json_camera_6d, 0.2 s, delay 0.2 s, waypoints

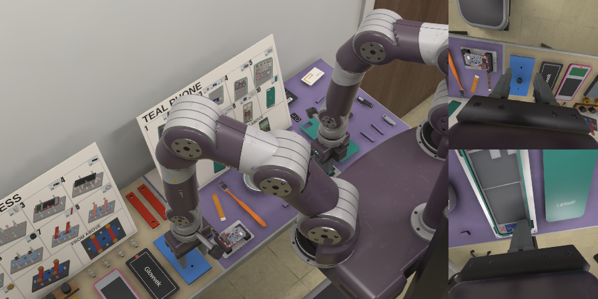R 271 44 1646, 5 59 80, 78 -52 34, 0. L -75 245 1440, 4 58 81, -80 50 -32, 46. Base. Camera 1401, -4 -59 -81
{"right": {"position": [0.271, 0.044, 1.646], "rotation": [-0.626, -0.609, 0.487, 0.779, -0.525, 0.344], "gripper": 0.000}, "left": {"position": [-0.075, 0.245, 1.440], "rotation": [0.594, 0.639, -0.489, -0.804, 0.500, -0.322], "gripper": 0.046}, "base": [0.000, 0.000, 0.000]}

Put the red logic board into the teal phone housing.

{"right": {"position": [0.293, 0.013, 1.633], "rotation": [-0.213, -0.779, 0.590, 0.976, -0.196, 0.094], "gripper": 0.000}, "left": {"position": [-0.042, 0.221, 1.464], "rotation": [0.088, 0.807, -0.584, -0.996, 0.092, -0.023], "gripper": 0.052}, "base": [0.001, 0.000, 0.000]}
